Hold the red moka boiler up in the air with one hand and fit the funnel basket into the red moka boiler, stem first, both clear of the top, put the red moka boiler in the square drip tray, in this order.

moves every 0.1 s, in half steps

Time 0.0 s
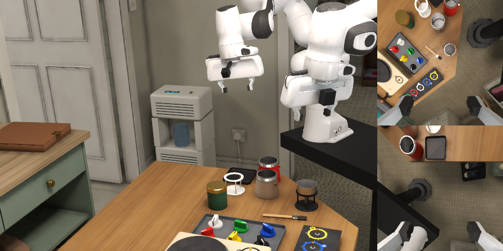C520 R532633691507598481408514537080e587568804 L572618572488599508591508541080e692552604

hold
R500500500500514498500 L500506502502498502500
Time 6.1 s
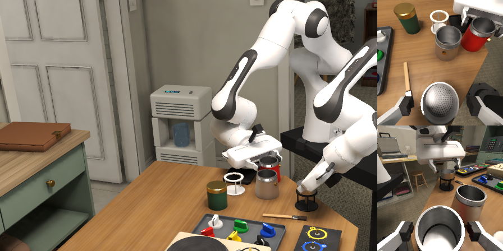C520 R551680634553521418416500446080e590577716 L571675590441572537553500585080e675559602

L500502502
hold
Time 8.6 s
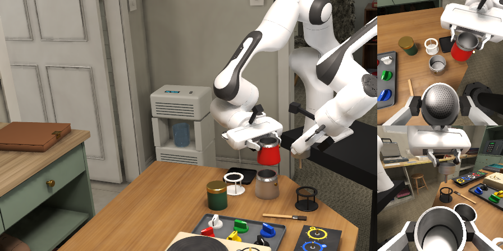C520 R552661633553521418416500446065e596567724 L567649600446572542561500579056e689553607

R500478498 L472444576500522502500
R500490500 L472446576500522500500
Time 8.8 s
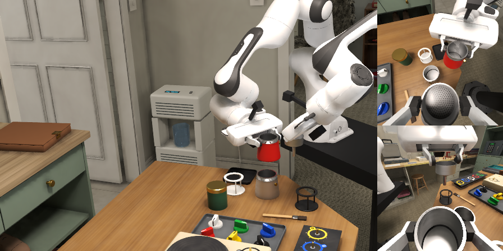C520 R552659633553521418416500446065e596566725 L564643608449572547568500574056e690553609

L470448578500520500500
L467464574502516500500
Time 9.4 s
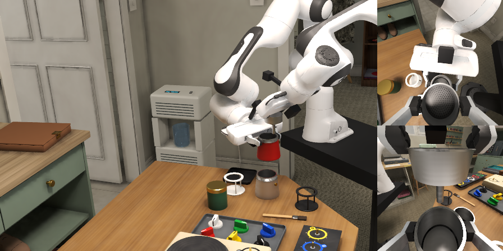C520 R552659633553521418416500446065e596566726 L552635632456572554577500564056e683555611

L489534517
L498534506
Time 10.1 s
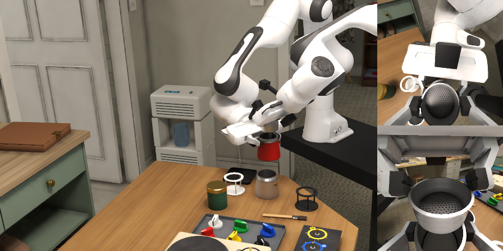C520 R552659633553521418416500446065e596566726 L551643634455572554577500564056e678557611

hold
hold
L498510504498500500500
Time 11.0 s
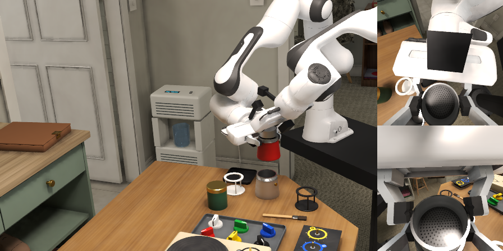C520 R552659633553521418416500446065e596566726 L550649636457572554579501562056e674559611

L500508500500516500500
L500506498500518500500
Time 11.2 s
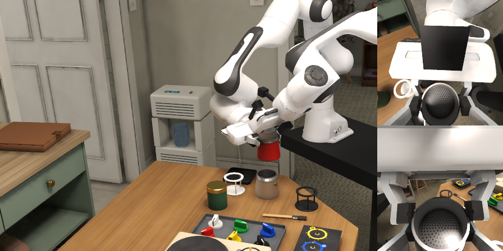C520 R552659633553521418416500446065e596566726 L550650636461572557583501556056e673560610

L502504500500518500500
L502504500500518500500
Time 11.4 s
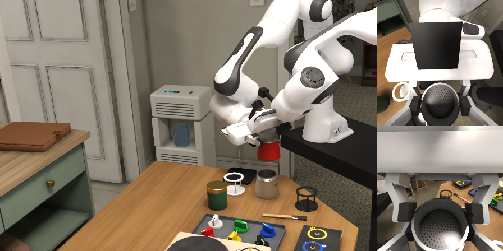C520 R552659633553521418416500446065e596566726 L550650636465572559587501550056e672560609

L500506500500514500500
L500510500502510500500
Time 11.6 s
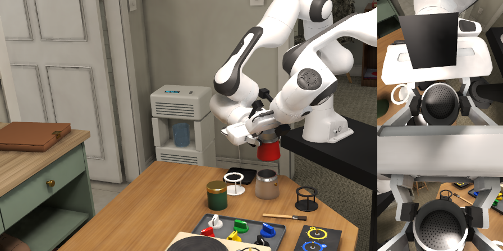C520 R552659633553521418416500446065e596566726 L550651636468572561589501546056e671561608

L500510500502506500500
L500510500
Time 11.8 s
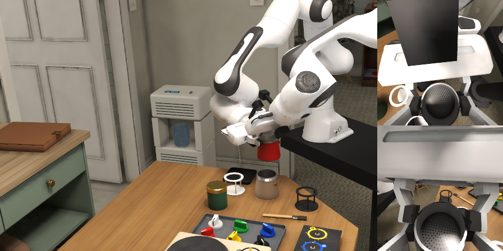C520 R552659633553521418416500446065e596566726 L550652636469572562590501544056e670561608

L500510500
L500508500
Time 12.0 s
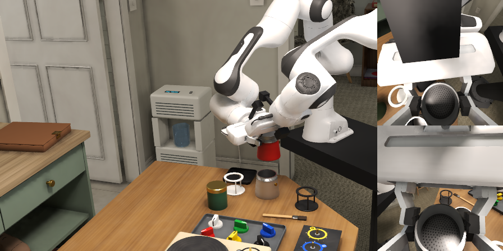C520 R552659633553521418416500446065e596566726 L550653636469572562590501544056e670562608

hold
hold
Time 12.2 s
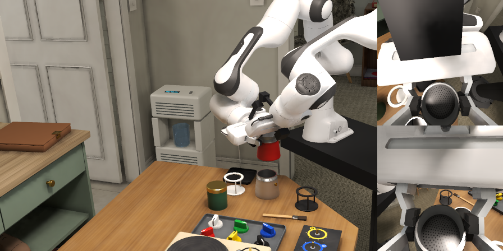C520 R552659633553521418416500446065e596566726 L550653636469572562590500544056e669562608

L500500500498502500524
hold
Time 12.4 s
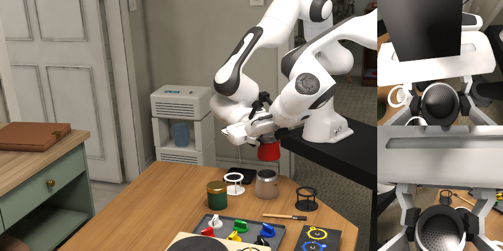C520 R552659633553521418416500446065e596566726 L550653636469572562590501544056e669562608

L500500500500500500500
hold
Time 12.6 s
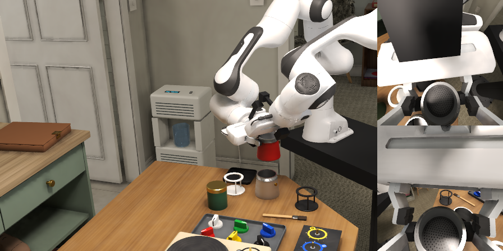C520 R552659633553521418416500446065e596566726 L550653636470572562590501543080e669562608

hold
hold
L502498500
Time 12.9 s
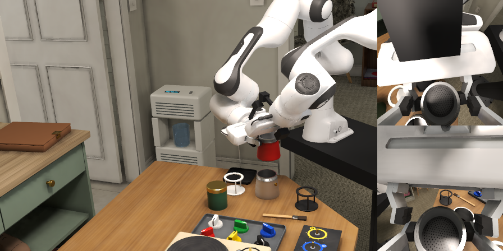C520 R552659633553521418416500446065e596566726 L550653636469572562590501544080e669562608

L504492494
L507482484
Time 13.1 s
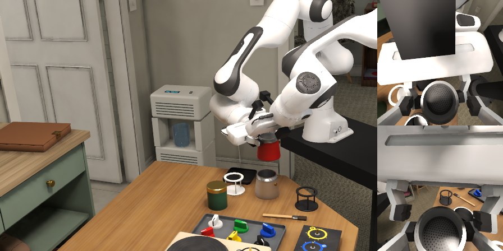C520 R552659633553521418416500446065e596566726 L551652635469572562590501544080e670561608

L512470469
L519460457496500498500
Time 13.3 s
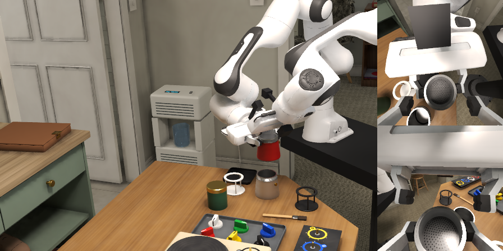C520 R552659633553521418416500446065e596566726 L552648631469573562590501544080e672560607

L528454444490500495500
L533456438486500493500
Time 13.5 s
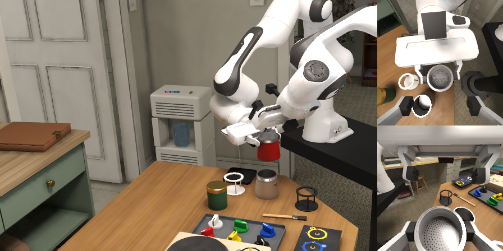C520 R552659633553521418416500446065e596566726 L556643625471576558590501544080e677558607

L531460438487500491500
L526468446489500491500
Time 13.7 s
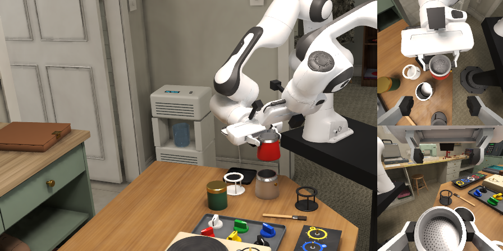C520 R552659633553521418416500446065e596566726 L559639618473579555590500544080e681556607

L519476461490500495500
L512484475494500498500
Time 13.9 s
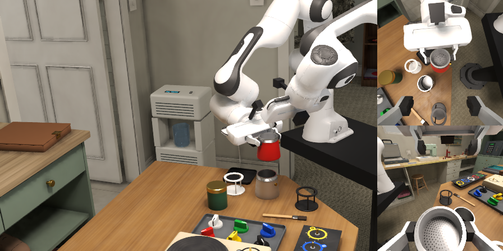C520 R552659633553521418416500446065e596566726 L561637615474581552590500544080e684555607

L505494488496500498500
hold
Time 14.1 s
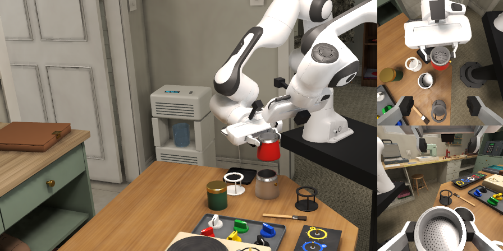C520 R552659633553521418416500446065e596566726 L561636613474582551590500544080e685554607

hold
hold
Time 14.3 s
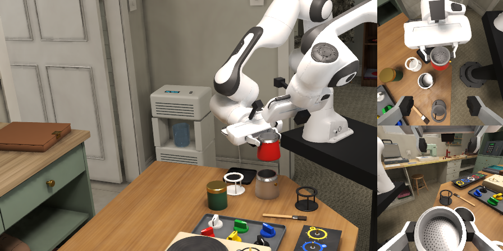C520 R552659633553521418416500446065e596566726 L561636614475582551590500544080e685554607

R486502505500502500500 L500500500
R469506510500506500500
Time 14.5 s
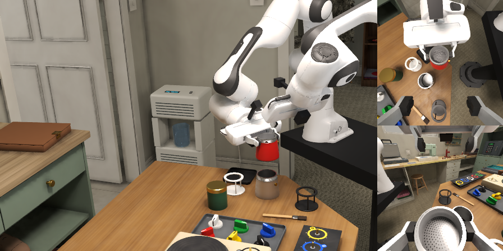C520 R550659634552521417415500447065e596566726 L561636614475582551590500544080e685554607

R447514518500512500500
R432522521500514500500
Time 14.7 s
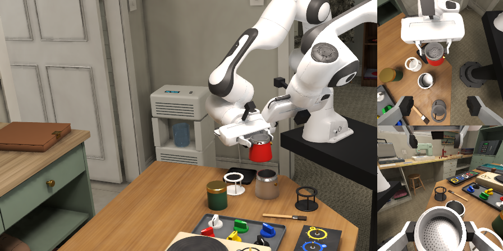C520 R545660635549521415413500450065e594567725 L561636614475582551590500544080e685554607

R418528526500518500500e473526482
R420536528500518500500
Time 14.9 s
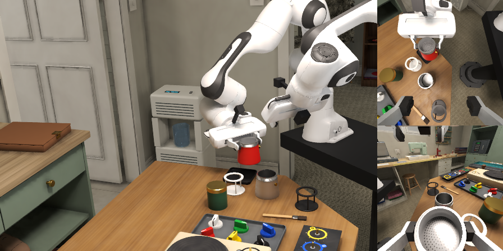C520 R534664639542521412410500457065e591570723 L561636614475582551590500544080e685554607

R446546520498512500500
R471556510498508498500
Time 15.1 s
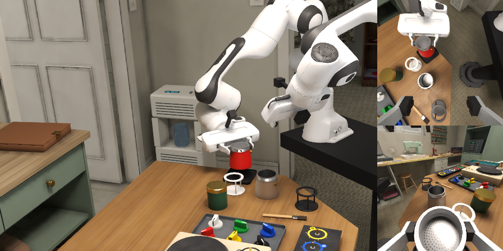C520 R529670641539521410408500460065e588574721 L561636614475582551590500544080e685554607

R492552499
R500540500
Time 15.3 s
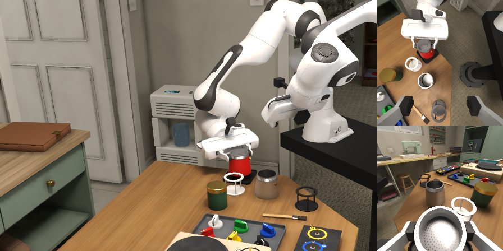C520 R528675641538520410408500461065e585577719 L561636614475582551590500544080e685554607

R500528500
R500518500
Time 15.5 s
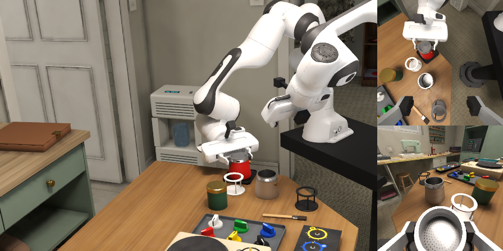C520 R528678641538520410408500461065e584579718 L561636614475582551590500544080e685554607

R502510500
hold
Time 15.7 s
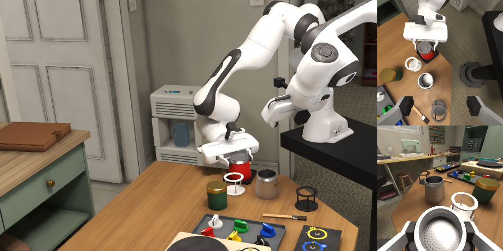C520 R528679641538520410408500461065e584580717 L561636614475582551590500544080e685554607

R502500500502500500500
hold
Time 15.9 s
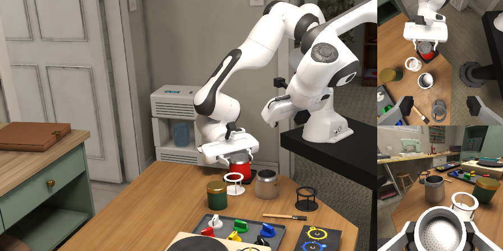C520 R528679641538521410408500461065e584580717 L561636614475582551590500544080e685554607

R500500500
R500500500500500500515
hold
R500500500
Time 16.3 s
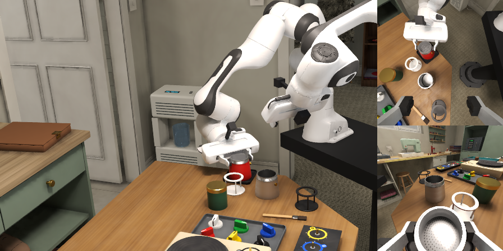C520 R528679641538521410408500461065e584579717 L561636614475582551590500544080e685554607

hold
hold
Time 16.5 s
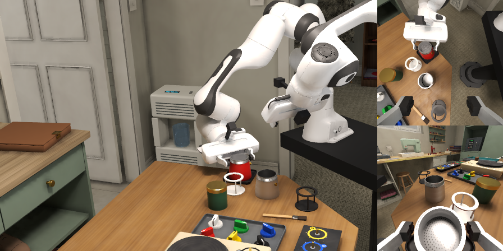C520 R528679641538521410408500461080e584579717 L561636614475582551590500544080e685554607

hold
R500500502
R497494510
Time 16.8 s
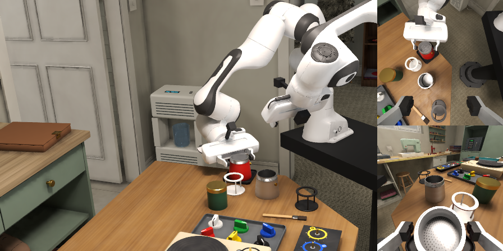C520 R528679641538521410408500461080e584579718 L561636614475582551590500544080e685554607

R493488518
R486478531
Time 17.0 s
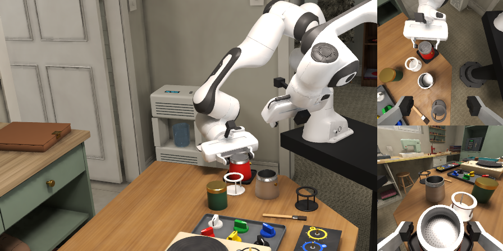C520 R527677643538521410408500462080e584578719 L561636614475582551590500544080e685554607

R483468541502500500500
R480452551508504503500e520460532
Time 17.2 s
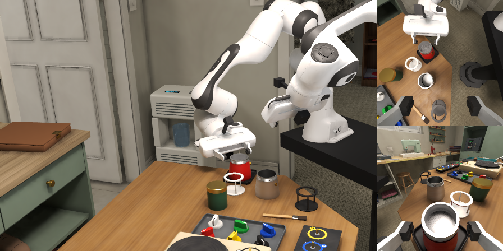C520 R526674647537521410408500462080e584576721 L561636614475582551590500544080e685554607

R484444553516508505500e537446541
R491440547522512508500
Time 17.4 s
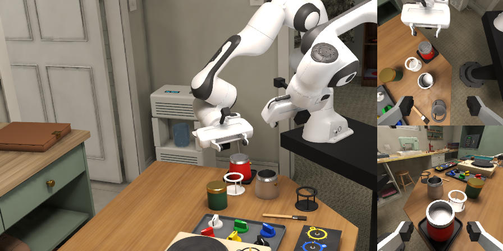C520 R524668653534527410406501465080e588570726 L561636613475582551590500544080e685554607

R493444540524514508500
R496452532522512508500
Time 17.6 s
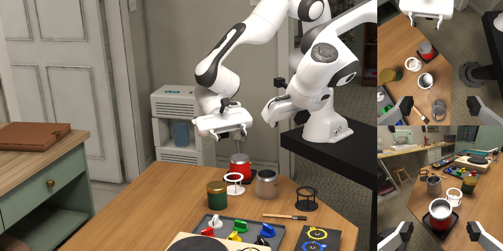C520 R523662658528536411404501470080e593564732 L561636614475582551590500544080e685554607

R496462526520510507500
R499472518516506505500 L500500500
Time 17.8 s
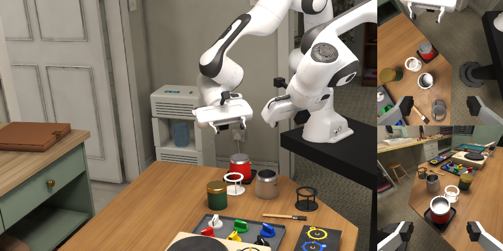C520 R522657661523542413403500474080e597559738 L561636614475582551590500544080e685554607

R499480512510504503500
R500492504
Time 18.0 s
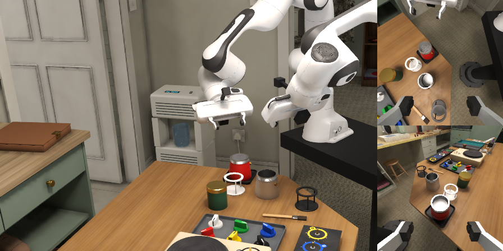C520 R522655663521546414403500476080e599558741 L561636614475582551590500544080e685554607

hold
R500498498
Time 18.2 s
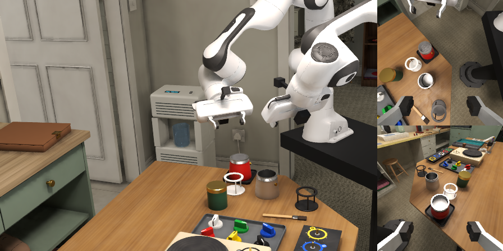C520 R522655663521546414403500476080e599558741 L561636614475582551590500544080e685554607

hold
hold
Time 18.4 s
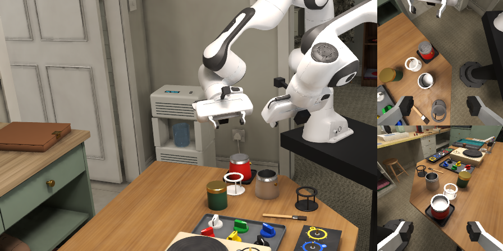C520 R522655663521546414403500476080e599557741 L561636614475582551590500544080e685554607

L500500500
hold
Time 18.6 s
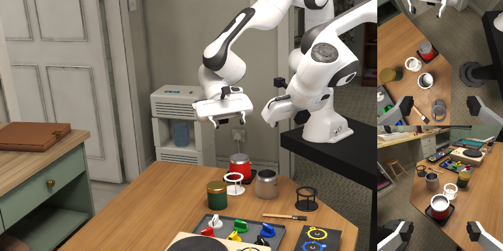C520 R522655663521547414403500476080e599557741 L561636614475582551590500544080e685554607

hold
hold
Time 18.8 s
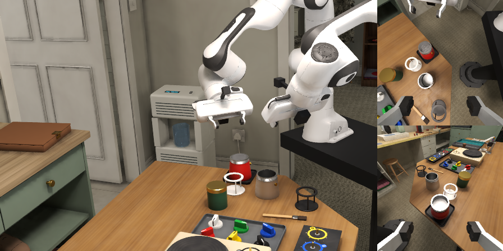C520 R522655663521546414403500476080e599557741 L561636614475582551590500544080e685554607

hold
hold
